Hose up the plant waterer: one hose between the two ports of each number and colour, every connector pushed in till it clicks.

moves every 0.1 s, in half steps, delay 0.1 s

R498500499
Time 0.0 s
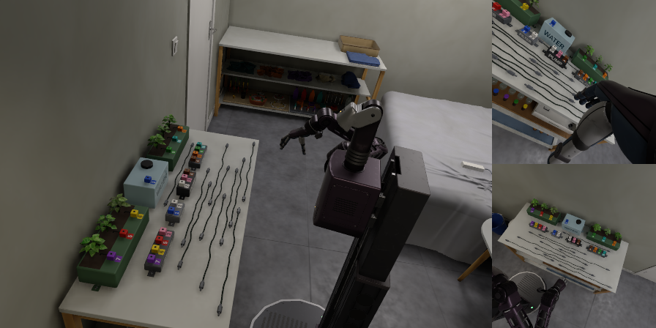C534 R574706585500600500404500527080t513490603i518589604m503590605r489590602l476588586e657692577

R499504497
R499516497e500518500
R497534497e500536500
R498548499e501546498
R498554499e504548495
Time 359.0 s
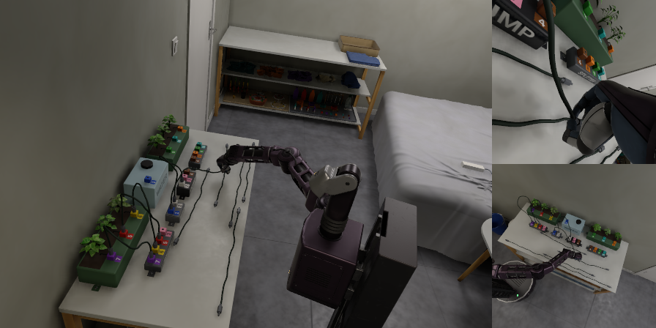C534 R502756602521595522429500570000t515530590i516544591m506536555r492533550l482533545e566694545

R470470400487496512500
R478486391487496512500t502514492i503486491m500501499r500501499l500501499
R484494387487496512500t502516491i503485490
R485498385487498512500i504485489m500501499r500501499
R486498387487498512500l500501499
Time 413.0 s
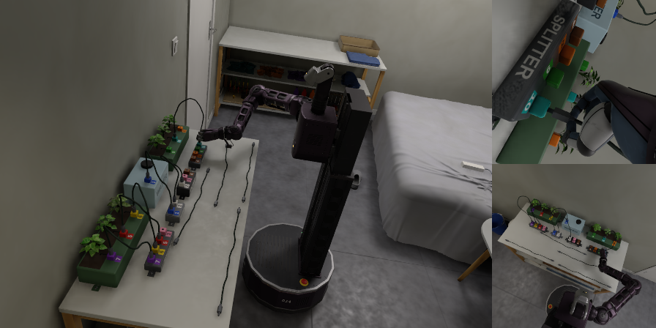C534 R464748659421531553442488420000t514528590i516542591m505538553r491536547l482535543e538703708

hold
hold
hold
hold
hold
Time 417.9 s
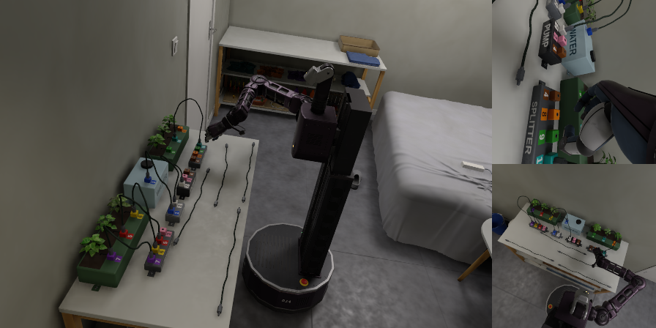C534 R481740638459587528432491427013t514521590i514558591m505536562r491534555l482533550e535687705

R510506442473512470500e479504471
R510508440472514472500e480510469
R511506438471514474500e480516469
R514510437473516475500
R513506434473520477500
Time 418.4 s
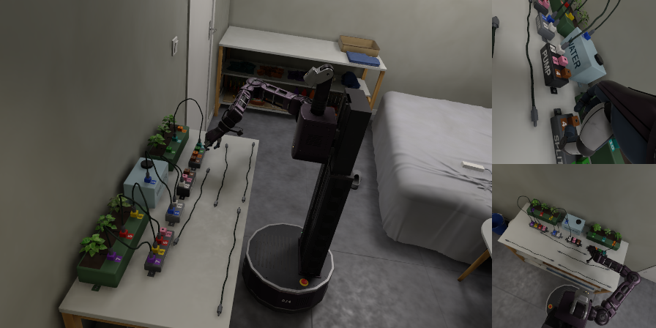C534 R485742621487599506422493438013t514521590i514558591m505536562r491534555l482533550e530689697

R513510432472522478500
R513508432471524480500
R513508432472526483500
R514508430473528485500
R515508429476528489500e485532451
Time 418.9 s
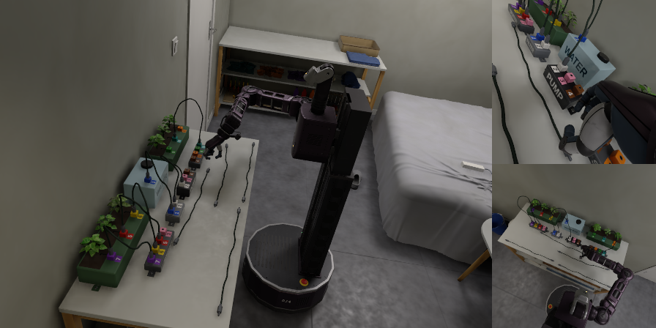C534 R489744604504598483410496457013t514521590i514558591m505536562r491534555l482533550e526696688

R516510427476532489500e485530445
R516508427478534491500
R515510429479536492500
R515510429482536495500
R517510429484538496500e492520426
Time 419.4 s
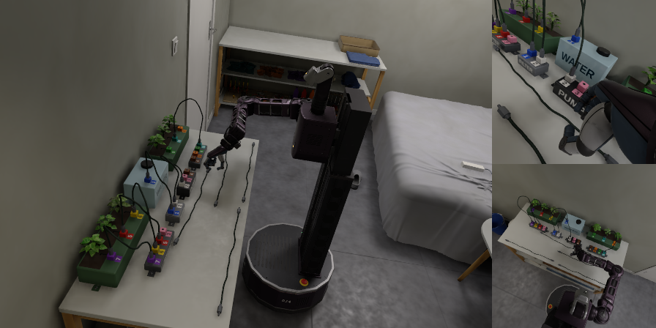C534 R492747585504593463401499486013t514521590i514558591m505536562r491534555l482533550e522705675

R517512429488536498500e495514419
R518518426492534499500e500520410
R519528428494526500500e507528415
R518538436
R514538452
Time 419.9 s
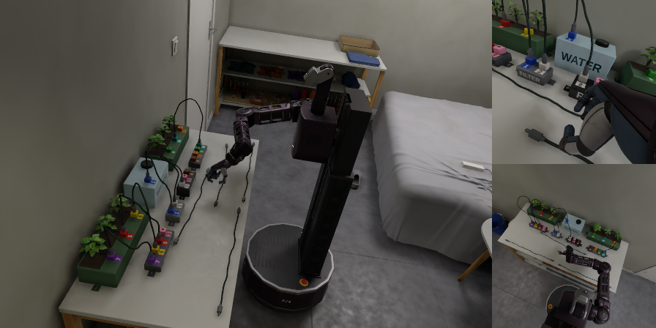C534 R496752567495589455401501513013t514521590i514558591m505536562r491534555l482533550e522711654

R513530466
R508518479
hold
hold
hold
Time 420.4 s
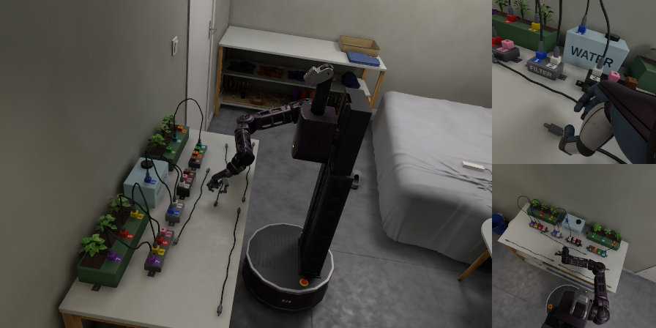C534 R497757561494589455401500513013t514521590i514558591m505536562r491534555l482533550e524715646

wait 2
R501522496
R503542493
R504554491
R502550494e519546490
R503540497e519546495
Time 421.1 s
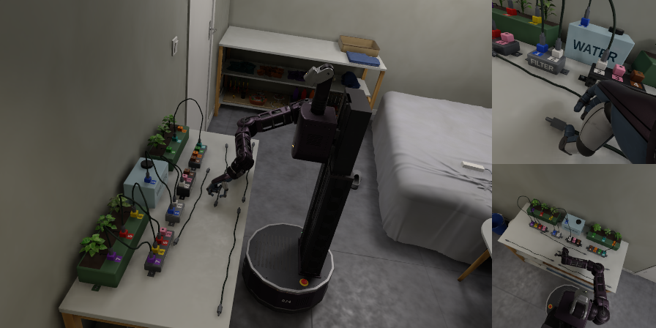C534 R497764560494589455401500513013t514521590i514558591m505536562r491534555l482533550e526719644

R503528499e516536498
R500514500e508516497
R500506500502502501500e504506500
hold
hold
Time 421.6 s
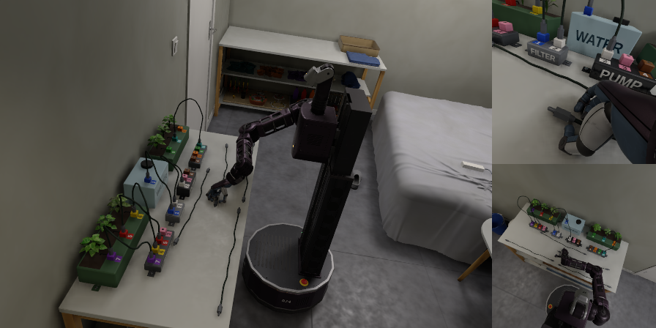C534 R498770560494589455401500513013t515521590i514557591m505536562r491534555l482533550e529726644

Rt499504500i500496500
Rt500504500
Ri501496500
Rt500503500i501496500
Ri500496500
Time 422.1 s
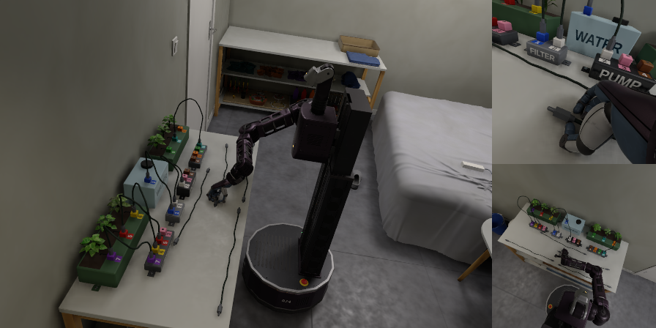C534 R498770560494589456401500514008t515524590i515554591m505536562r491534555l482533550e529726644

Rt499502500i500496500
Rt499497500i500496500
Ri500496500
Ri500496501
R503500499i500496501
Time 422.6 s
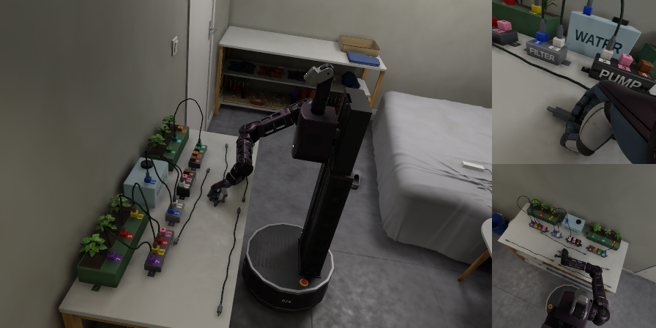C534 R497770560494590456401500514005t515525590i515549591m505536562r491534555l482533550e529726644

Ri500496500
Ri500499500
Rt500507498i501494496m500500499r500500499l500500499
Rt501514495i502489492m500500497r500500497l501500498
R501498498t502517493i503486490
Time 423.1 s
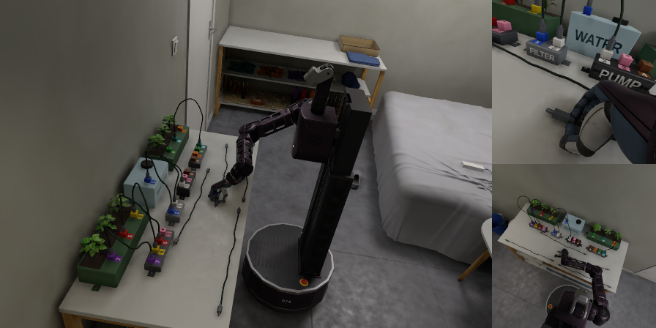C534 R498770560494590456401500514004t515524590i516544591m505536562r491534555l482533550e529726644

R500482500t501511496i502491495m500500497l501501498
R497462503500498500500t501506498i501494497m500500497r500500498l501500498
R483442515504488501500r500500498
R470430529509478499500t501507497i502493496m500500497r500500498l500500498
R455422545515470499500r500500498l500500498e468428550
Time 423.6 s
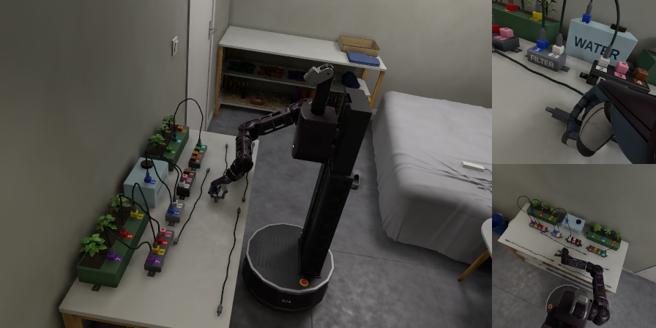C534 R496764561495590457401500511000t515527590i516543591m505536557r492534552l483533547e527723645

R450422551522466500500e470418549
R447424554525466501500m500500498r500501498l500500498e474406539
R447430554529470503500e481402531
R449434553530472505500e489410524
R453438550531476508500m500501499r500501498l500501499
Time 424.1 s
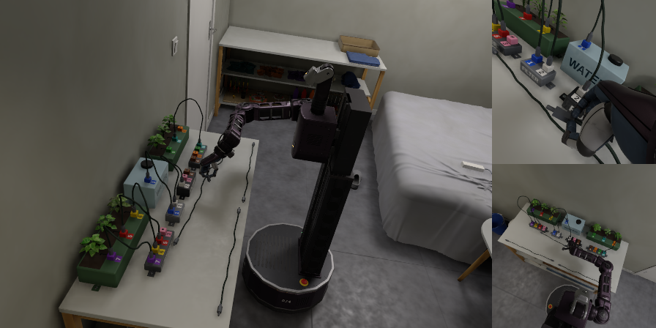C534 R485747572504596471401500486000t515527590i516543591m505536555r492534549l482533544e520702656

R453440548535478509500
R454444547536480512500
R457448545536482512500t501509497i502492496m500501499r500501499l500501500
R457454544535484514500t501510496i502490495
R457462544537486514500t501509496i502491495l500501500
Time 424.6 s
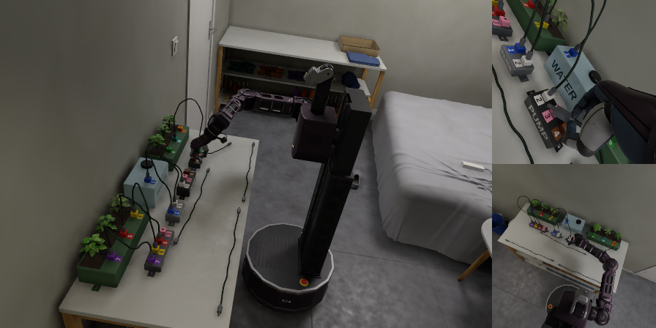C534 R472731587499600503406500465000t515527590i516543591m506537553r492536547l482534543e520687657

R456470541538486517500
R456478541538488519500t501512495i502490493
R454484540538490519500t502513494i503488492
R457492539536490518500t502515493i503487491
R456494537535492520500t501513494i502488492
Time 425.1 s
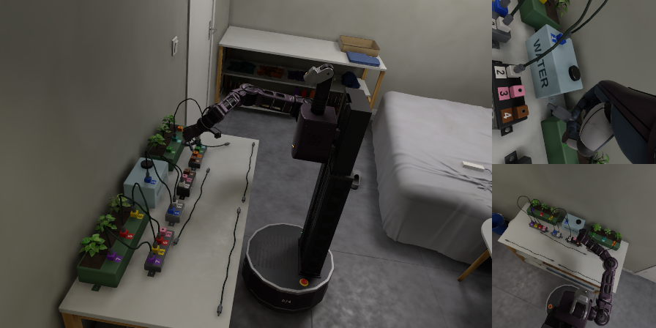C534 R459724599483592534411500455000t515528590i516542591m506538552r492536547l481535543e521680654

R457498535535492520500t501512495i502489493
R458502535535492520500t501510496i502491494e497520490
R461504534536492523500t501509496i502492495e495536496
R464508533536494523500t501510496i502491494e496546499
R464512531536496523500e498550495
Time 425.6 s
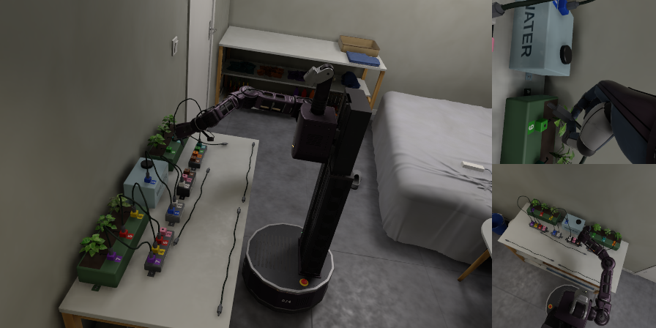C534 R448723610465573558414500448000t515528591i516542592m506538552r492536547l481535543e521683652

R467518530536496523500e497552492
R470524527534496524500t501512495i502489493
R473528526532496523500t502513493i503488491e502546494
R476526523531496520500t501512494i502489492e504550495
R480524518529498520500t501510496i502491494e504548489
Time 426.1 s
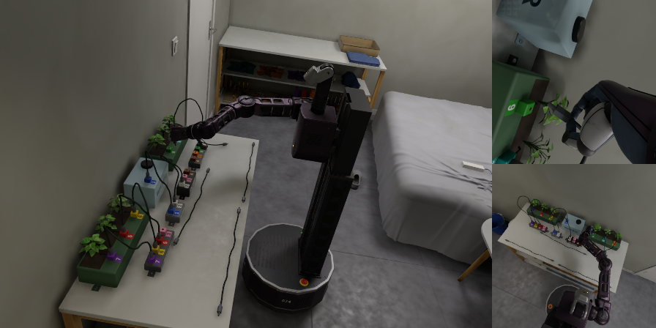C534 R438727618451545575416500446000t515528591i516542592m506538552r492536547l481535543e520695650

R486520514524498516500t501509496e507542494
R489514511520498514500e504536491
R492510510513500510500e507526494
R496508505510500506500e505518493
Re503508499
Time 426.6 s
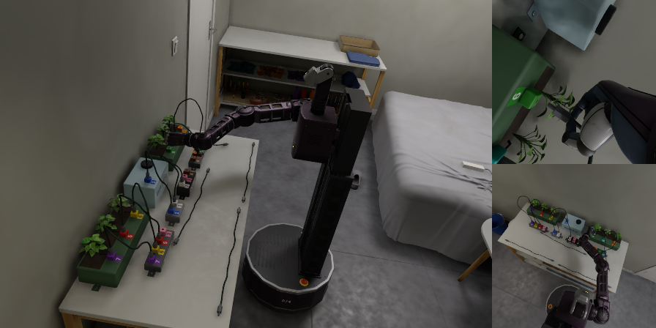C534 R434731622446523581417500444000t515528591i516542592m506538552r492536547l481535543e521705648

hold
hold
hold
hold
hold
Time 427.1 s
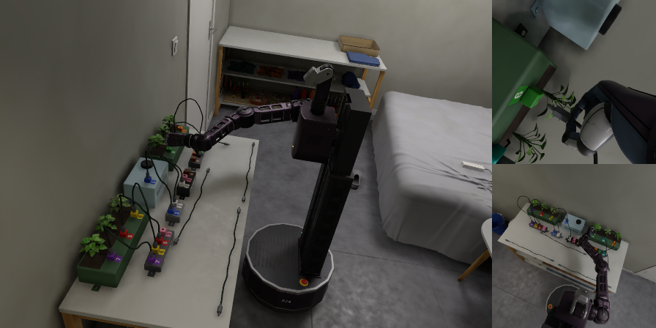C534 R434732622446521581417500444000t515528591i516542592m506538552r492536547l481535543e522706648

hold
hold
hold
hold
hold
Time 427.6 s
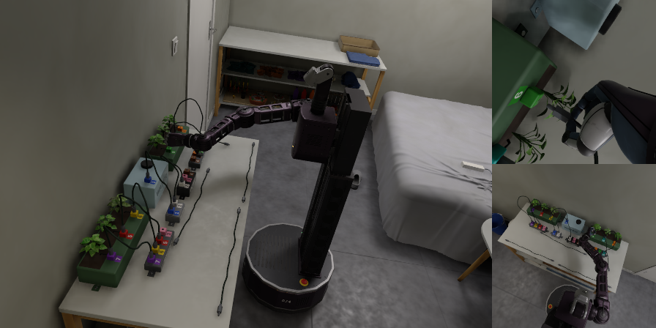C534 R434732622446521581417500444000t515528591i516542592m506538552r492536547l481535543e522706648

hold
hold
hold
R497502503499498504500
R493508506500498506500
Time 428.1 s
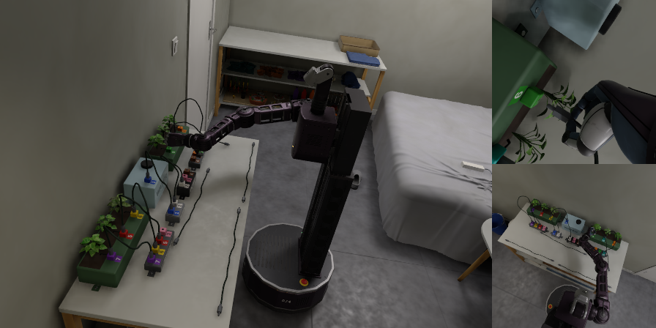C534 R434732622446521581417500444000t515528591i516542592m506538552r492536547l481535543e522706648

R493510506500500506500e507524498
R497510503500500504500
hold
R500502500
hold
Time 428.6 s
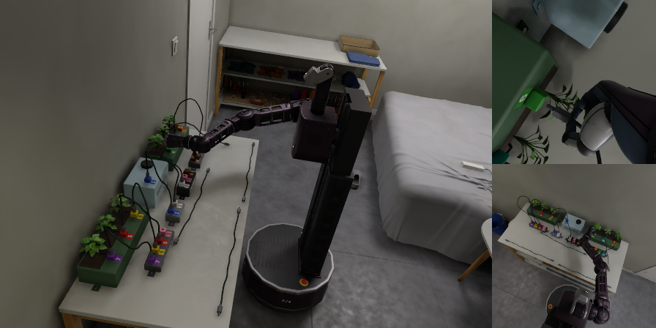C534 R432734623444519581417497444000t515528591i516542592m506538552r492536547l481535543e522710647

hold
hold
hold
R503498499
hold
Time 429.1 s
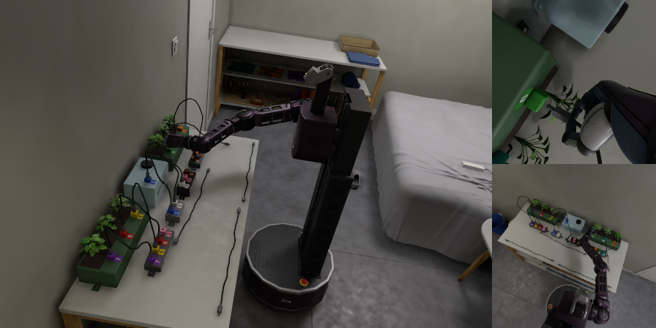C534 R432734623444519581417497444000t515528591i516542592m506538552r492536547l481535543e522710647

hold
R504498500498500499500
R504500500494500498500
R502504501
R500508500
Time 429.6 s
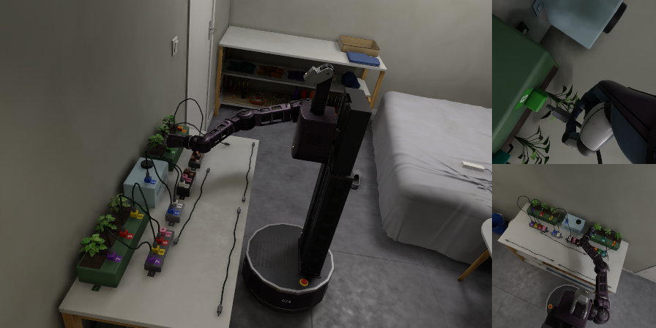C534 R433734623444521580417496444000t515528591i516542592m506538552r492536547l481535543e522710648

R501510498
R503510499
R503512499
R503514499t501510496
Rt502512495i503489493
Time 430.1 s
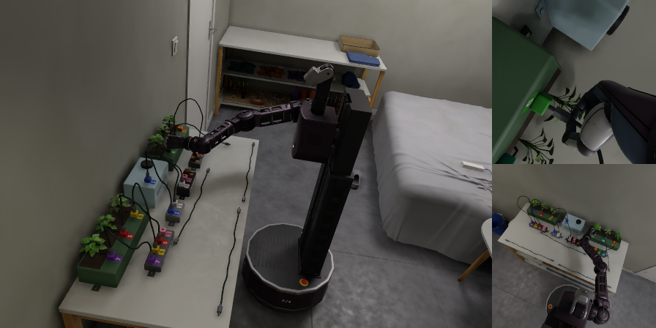C534 R433736623444521580417496444000t514528591i516543592m506538552r492536547l481535543e523711647

R500510500t502513493i503487491
Rt503515492i503486490
Rt503516491i504485488
Rt503518490i504484487
hold
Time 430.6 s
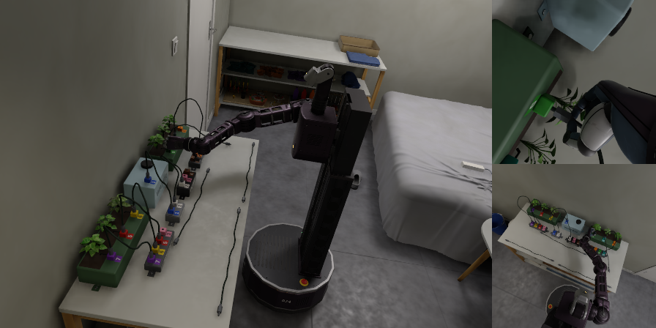C534 R432737623444521580417496444000t514528590i516543592m506538552r492536547l481535543e523712647

R502508501
R502514501i504484488
R502518501
R502522501
R500524500
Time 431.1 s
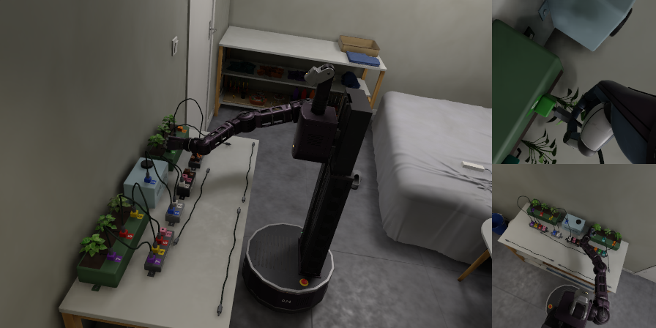C534 R433737624444521580417496444000t513528590i516543592m506538552r492536547l481535543e523712647

R500528500
R500530500
R499528502
hold
hold
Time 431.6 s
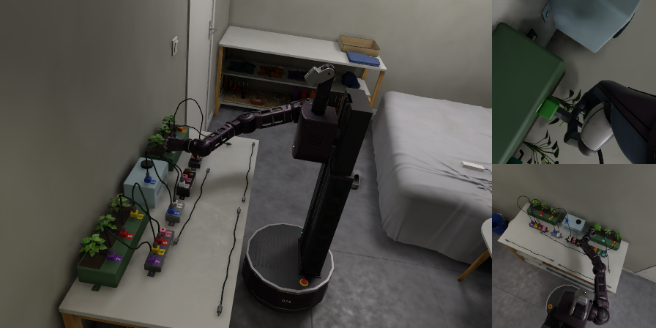C534 R433739624444521580417495444000t513529590i516543592m506538552r492536547l481535543e523713646

R500512500
R500502500
R500496500
R500494500
R501494498
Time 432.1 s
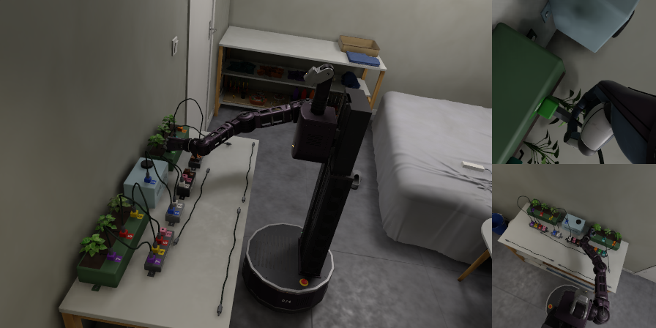C534 R432739624444522580417496444000t513529590i516543592m506538552r492536547l481535543e523713647

R503494499
hold
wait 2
Rt503511494i503490492m500500502r500499501l500500501
Rt502501499i500504498m500499505r500499503l500499503
Rt501493500i498514500m500497507r500497506l501497505
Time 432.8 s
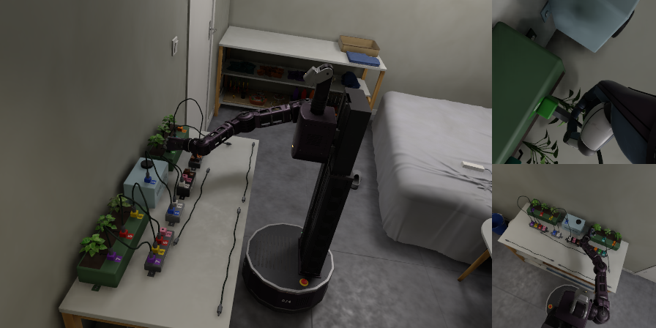C534 R432738624444521580417496444000t513529590i516543592m506538553r492536547l481535543e523712647

Rt500492501i498515500m500499507r500498507l501498506
Rt499491501i498513501r500499505
Rt499496500i499505500m500501503
Ri500501500r500500501
Rt500501499i500499500r500500501
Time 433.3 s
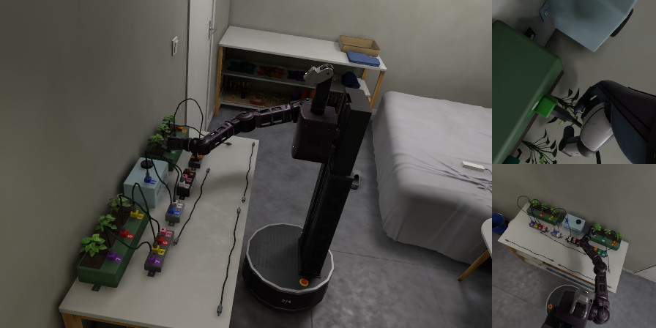C534 R432738624444521580417496444015t514520591i514559591m506537561r492534555l482533550e523712647

Rt500501500e497492497
Re495484496
hold
R509494488
R518490477
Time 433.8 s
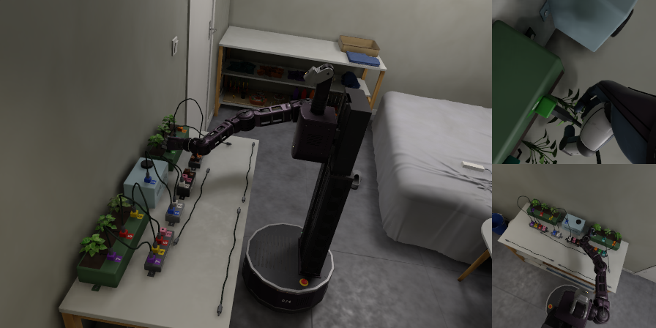C534 R432738623444521580417496444014t514521591i514558591m506537562r492534555l482533550e523710647

R527478463
R533470455
R537468461498500499500
R537472476496498499500
R538476485496496499500e490468520
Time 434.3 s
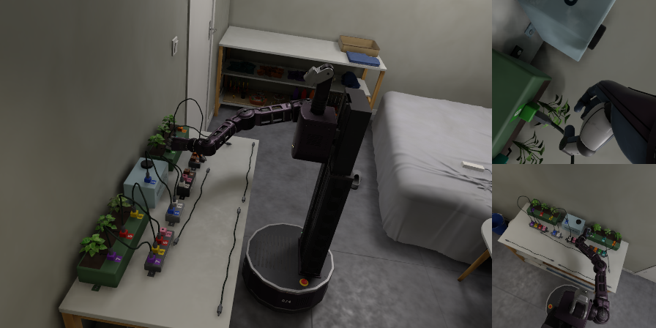C534 R440732614444522580418496443014t514521591i514558591m506537562r492534555l482533550e522708645

R538476478497494497500e489412500
R546480498492492493500
R558486527484488485500
R567494548477480481500e499420603
R570492553476476478500
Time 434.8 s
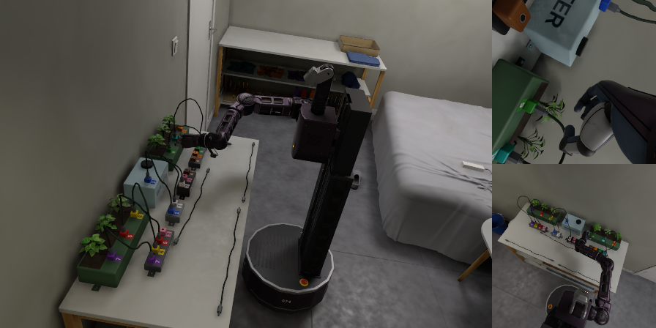C534 R450728614440530574422497438014t514521591i514558591m506537562r492534555l482533550e520693654

R573494550477476476500
R572494547476476474500
R569496548478474474500
R569494548480474473500e544480614
R569496550480474473500e553490613
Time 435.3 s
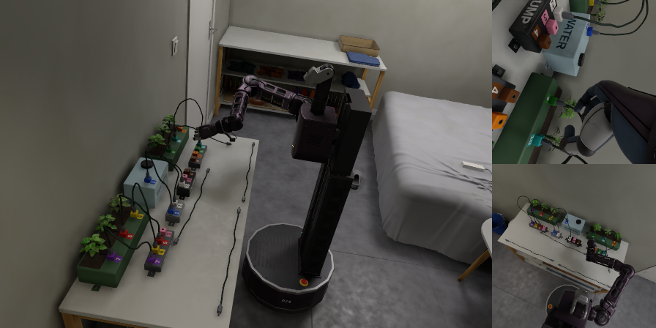C534 R469728627435558549438498422014t514521591i514558591m506537562r492534555l482533550e525681683

R563494552481476471500e561498609
R557496558483474472500e570496602
R550496564486474471500
R541496561487478473500
R530496550489482479500
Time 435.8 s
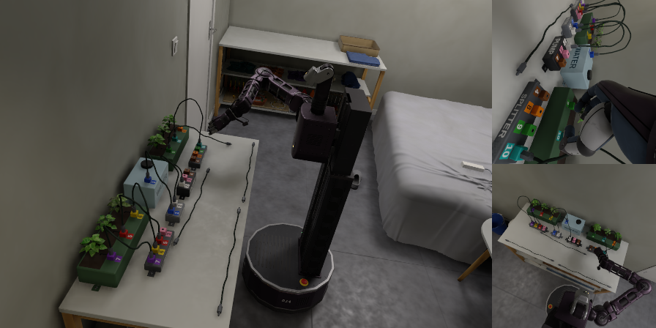C534 R484728642444579527456499410014t514521591i514558591m506537562r492534555l482533550e540678709

R516496530492488486500
R506498513
hold
hold
hold
hold
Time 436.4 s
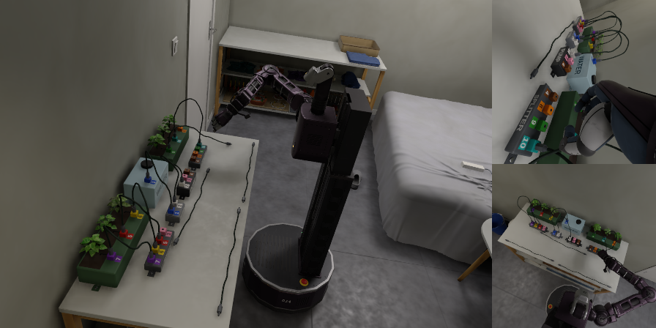C534 R487728647449584519462498407014t514521591i514558591m506537562r492534555l482533550e549677717

hold
R500500496
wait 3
B500500501
B499496509
B498488524
